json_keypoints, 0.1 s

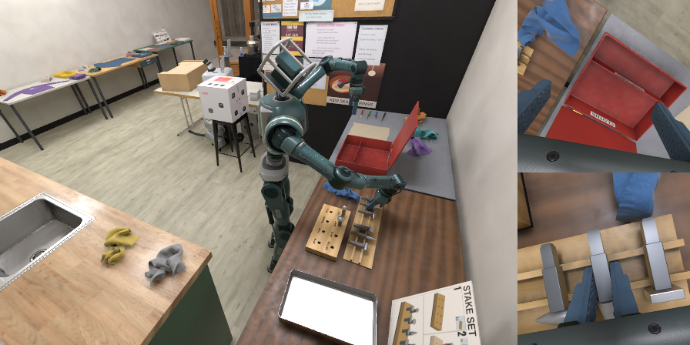R 498 -243 35, -39 14 -91, 33 94 0, 16. L 403 107 428, 0 0 -100, 0 100 0, 110. Base. Camera 121 -1238 1005, -16 78 -61, 99 14 -7
{"right": {"points": [544.8, -259.8, 143.9, 492.0, -260.3, 34.7, 503.7, -226.7, 34.7]}, "left": {"points": [402.7, 107.3, 547.7, 402.7, 172.3, 427.6, 402.7, 42.3, 427.7]}, "base": [0.0, 0.0, 0.000]}

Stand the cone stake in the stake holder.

{"right": {"points": [542.6, -260.6, 157.8, 494.3, -253.9, 47.8, 500.8, -235.0, 47.8]}, "left": {"points": [402.3, 107.3, 547.8, 402.4, 172.2, 427.8, 402.4, 42.2, 427.8]}}
